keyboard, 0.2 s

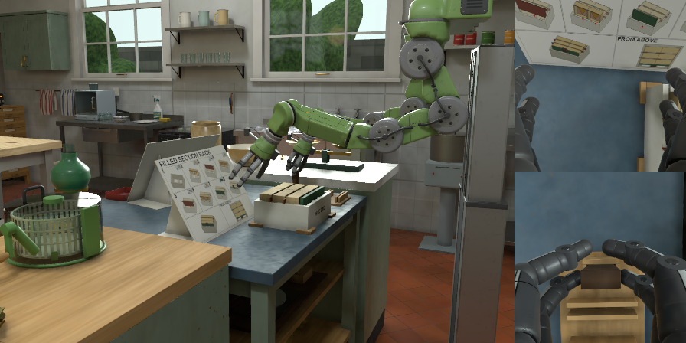R 157 400 2175, -38 91 19, 44 0 90, 8, tips 18 -14 143, 18 10 142, -18 25 146, -18 -25 146. L -36 316 1613, -52 82 23, 41 0 91, 126, tips 18 71 147, 18 -71 146, -18 -74 146, -18 74 147. Base. Camera 520, 0 18 98, 100 0 0

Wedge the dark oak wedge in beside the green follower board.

R> x3 thumb 0 -1 1 index 0 1 0
